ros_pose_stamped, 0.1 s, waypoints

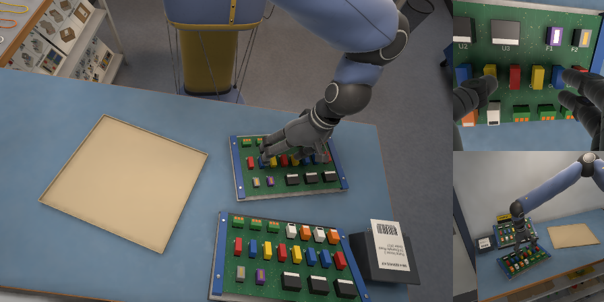R 741 131 76, 1 -15 -99, 0 -99 15, 78, tips 0 -50 176, 15 50 178, -15 50 178. Camera 986 -111 657, -42 13 -90, 12 99 9
pose: {position: {x: 0.7409, y: 0.1311, z: 0.0763}, orientation: {x: 0.997, y: 0.001, z: 0.004, w: 0.076}}
gripper: {position: 0.0776}
thumb: {thumb_x: 0.0000, thumb_y: -0.0499, thumb_z: 0.1758}
index: {index_x: 0.0152, index_y: 0.0504, index_z: 0.1784}
middle: {middle_x: -0.0152, middle_y: 0.0500, middle_z: 0.1781}

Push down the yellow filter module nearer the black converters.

pose: {position: {x: 0.7404, y: 0.1295, z: 0.0655}, orientation: {x: 0.997, y: 0.001, z: 0.003, w: 0.082}}
gripper: {position: 0.0805}
thumb: {thumb_x: 0.0000, thumb_y: -0.0529, thumb_z: 0.1768}
index: {index_x: 0.0152, index_y: 0.0507, index_z: 0.1784}
middle: {middle_x: -0.0152, middle_y: 0.0495, middle_z: 0.1780}
